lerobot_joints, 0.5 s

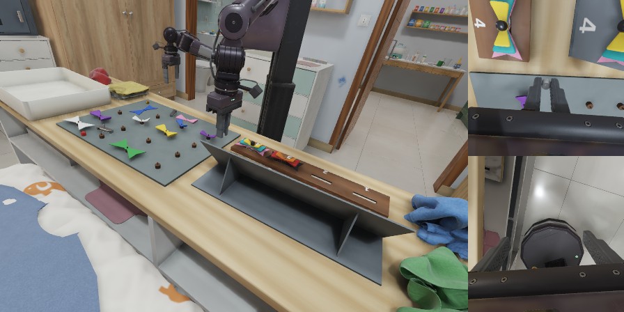R joints 5 0 -19 107 5 -112 30, 442 -110 835, 0 0 -100, -26 -96 0, 110. L joints 38 126 -86 122 -42 4 54, 165 524 859, 0 0 -100, 58 82 0, 13. Torso joints 727. Base. Camera 184 1130 1157, -9 -84 -53, -99 3 12
{"right_j1.pos": 5.1, "right_j2.pos": 0.0, "right_j3.pos": -18.7, "right_j4.pos": 106.8, "right_j5.pos": 4.7, "right_j6.pos": -111.7, "right_j7.pos": 29.5, "right_grip.pos": 100, "left_j1.pos": 38.4, "left_j2.pos": 125.8, "left_j3.pos": -85.7, "left_j4.pos": 122.4, "left_j5.pos": -42.0, "left_j6.pos": 3.9, "left_j7.pos": 54.3, "left_grip.pos": 12, "t1.pos": 727.0, "forward.pos": 0.0, "left.pos": 0.0, "turn_left.pos": 0.0}

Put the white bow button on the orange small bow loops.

{"right_j1.pos": 5.1, "right_j2.pos": 0.0, "right_j3.pos": -18.8, "right_j4.pos": 106.7, "right_j5.pos": 4.7, "right_j6.pos": -111.6, "right_j7.pos": 29.6, "right_grip.pos": 100, "left_j1.pos": 38.4, "left_j2.pos": 136.8, "left_j3.pos": -104.7, "left_j4.pos": 119.8, "left_j5.pos": -28.0, "left_j6.pos": 9.0, "left_j7.pos": 37.8, "left_grip.pos": 7, "t1.pos": 727.9, "forward.pos": 0.0, "left.pos": -0.3, "turn_left.pos": 0.0}
